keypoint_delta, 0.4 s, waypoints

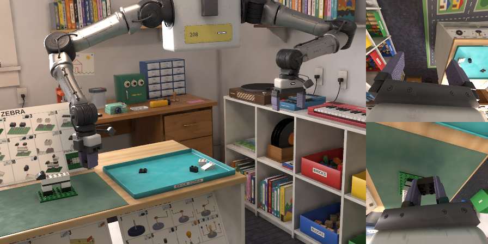R -351 486 1446, 0 100 0, 79 0 -62, 31. L 380 340 1584, 0 100 0, -95 0 -31, 94. Base. Camera 1379, -1 24 97, 100 4 0

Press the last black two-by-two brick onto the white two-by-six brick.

R429490502529499486472499515
